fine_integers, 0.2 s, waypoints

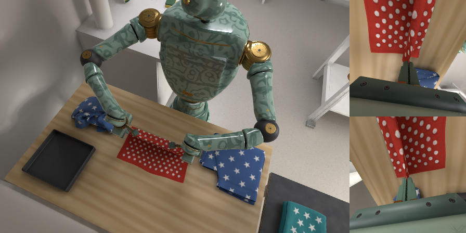R 449 -202 104, -18 0 -98, 98 0 -18, 2. L 440 128 102, -18 0 -98, -98 0 18, 2. Base. Camera 827 155 1090, -48 -15 -86, -38 92 5
44911,-20158,10419,-21302,-21202,1899,193,43969,12813,10225,21234,-21265,-1972,191,0,0,0

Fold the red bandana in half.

47214,-20172,8842,-21259,-21161,2063,0,46151,12818,8662,21125,-21160,-2196,0,-10,8,0
